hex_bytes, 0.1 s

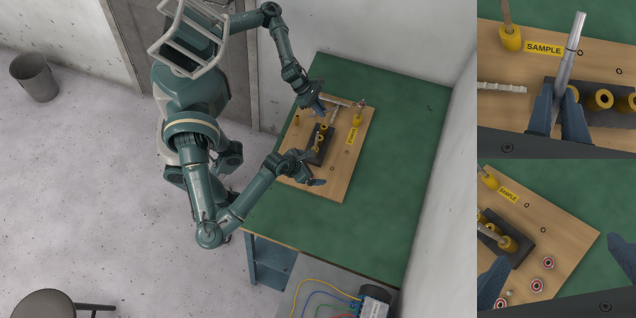R 176 1402 742, 63 72 29, 42 0 -91, 110. L 240 1474 1022, 59 72 -36, -49 -3 -87, 11. Base. Camera 1601, -5 87 49, 100 6 0

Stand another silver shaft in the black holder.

8008008008008008000008428847D07E492C830FFF800800800
